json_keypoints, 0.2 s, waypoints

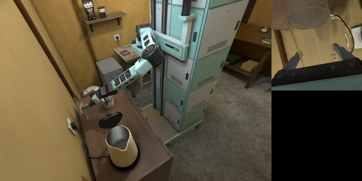R 831 41 151, 87 -35 -35, 38 93 0, 110. Camera 758 796 777, -30 -69 -66, -87 48 -10
{"arm": {"points": [726.3, 82.9, 192.9, 806.2, -19.6, 151.5, 855.0, 100.9, 151.4]}}

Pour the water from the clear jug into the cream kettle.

{"arm": {"points": [725.9, 82.5, 192.0, 813.7, -1.4, 151.1, 847.5, 82.0, 151.4]}}
